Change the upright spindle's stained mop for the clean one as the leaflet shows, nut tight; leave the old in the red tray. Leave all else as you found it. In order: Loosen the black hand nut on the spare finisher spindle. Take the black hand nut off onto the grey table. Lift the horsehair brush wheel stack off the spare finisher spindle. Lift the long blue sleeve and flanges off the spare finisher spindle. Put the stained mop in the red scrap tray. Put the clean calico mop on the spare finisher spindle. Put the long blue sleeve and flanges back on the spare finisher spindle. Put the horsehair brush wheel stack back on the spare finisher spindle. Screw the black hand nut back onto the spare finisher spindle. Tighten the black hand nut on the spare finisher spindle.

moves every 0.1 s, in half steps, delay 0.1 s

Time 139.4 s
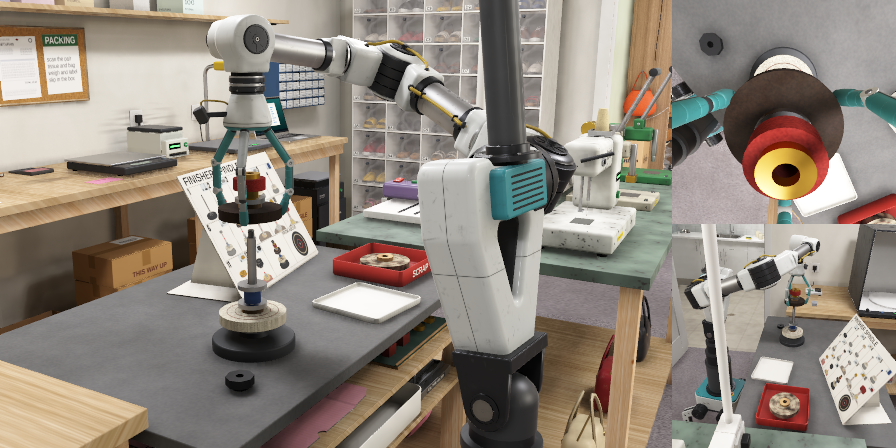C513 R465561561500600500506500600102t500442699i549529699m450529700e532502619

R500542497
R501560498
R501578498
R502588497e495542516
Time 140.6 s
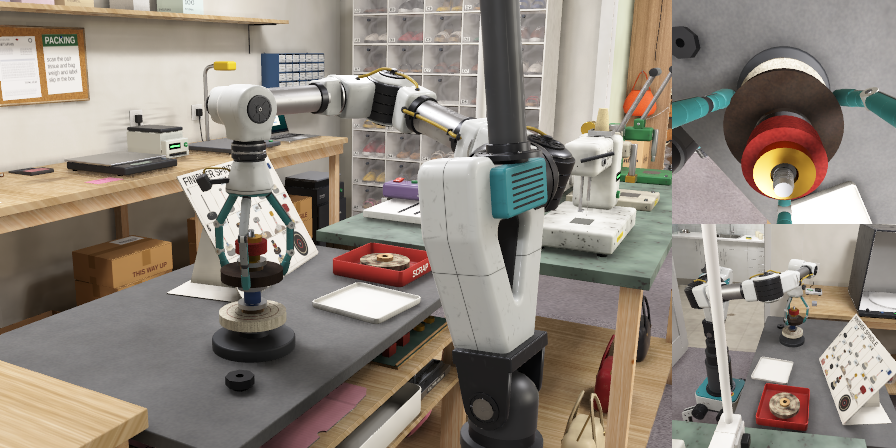C513 R465588562500600500506500600102t500442699i549529699m450529700e529514623

Rt500521499i471484496m528482496
hold
R501500498t500510500i485492499m514491499
Rt500500499i500499500m501500500
Rt500499500i501500500m500501500
Rt500499500i501501500m499501500
Rt500499500i501501500m498501500
R501498496t500498500i502501500m498501500
Rt500492500i507504500m493504500
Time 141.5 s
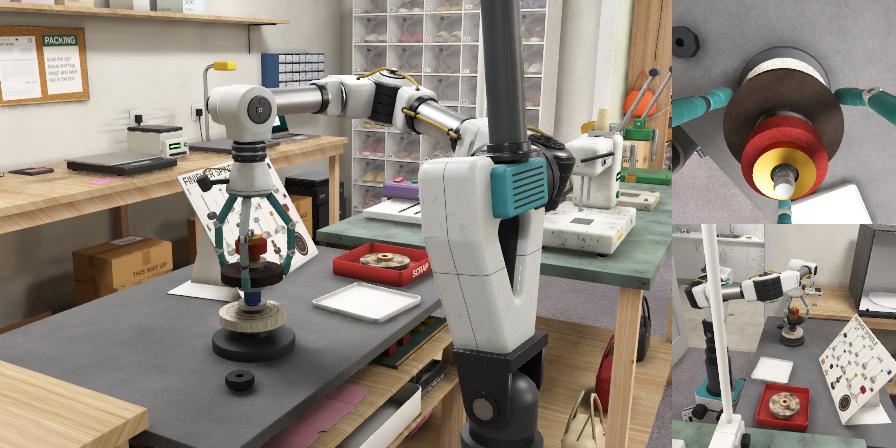C513 R465589562500600500506500600108t500439699i552530699m448531699e529515623

Rt500492501i507504500
hold
R500498497i502501500
Rm499500500
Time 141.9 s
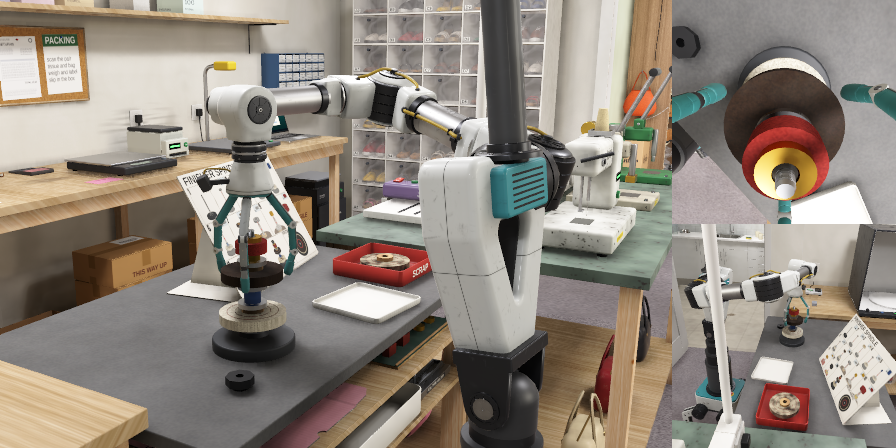C513 R465589561500600500506500600124t500431699i559534699m441534700e529515623

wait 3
R501474498t500506500i495497500m505497500
R501444498t500511500i490494500m510494500
R500406497t500512500i490494500m510494500
R501382496t500512500i490494500m510494500
